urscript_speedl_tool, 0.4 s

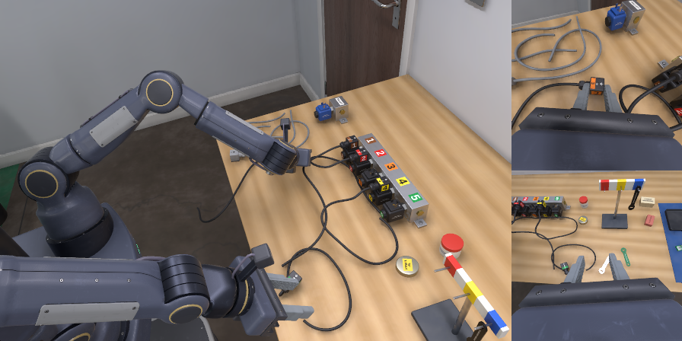R -23 611 323, 66 71 26, 37 0 -93, 46. L 3 794 873, 20 66 72, 96 0 -27, 27. Camera 835, -10 69 72, 99 15 0

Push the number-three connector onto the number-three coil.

speedl(in_tool([0.000, 0.000, 0.000, 0.00, 0.00, 0.00]), a=5) # right
rq_move(149) # right
speedl(in_tool([-0.010, 0.003, 0.017, -0.01, 0.01, 0.01]), a=5) # left
rq_move(255) # left
